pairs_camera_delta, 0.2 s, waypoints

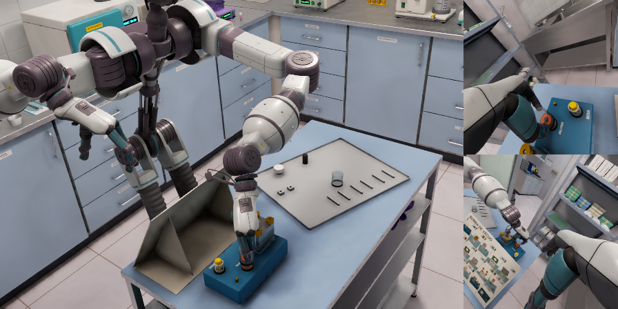R -309 9 1189, 9 84 54, 93 13 -36, 119, tips 21 -14 152, 30 130 154, 6 130 155. L 41 266 1345, 9 85 52, -11 -51 85, 19, tips 22 -31 153, 23 -85 154, 9 -55 80. Base. Camera 1075, -8 -84 -53

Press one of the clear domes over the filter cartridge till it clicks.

R: position x=+0 y=+0 z=+0 rotation rx=+0.2 ry=+0.3 rz=+0.5 thumb thumb_x=+0 thumb_y=+0 thumb_z=+0 index index_x=+0 index_y=+0 index_z=+0 middle middle_x=+0 middle_y=+0 middle_z=+0 | L: position x=+1 y=+8 z=+5 rotation rx=+0.0 ry=-0.4 rz=-0.3 grip=-14 thumb thumb_x=+1 thumb_y=-16 thumb_z=-4 index index_x=+2 index_y=+16 index_z=-4 middle middle_x=+0 middle_y=+0 middle_z=+0 | base forward=+0 left=+0 turn_left=+0.0
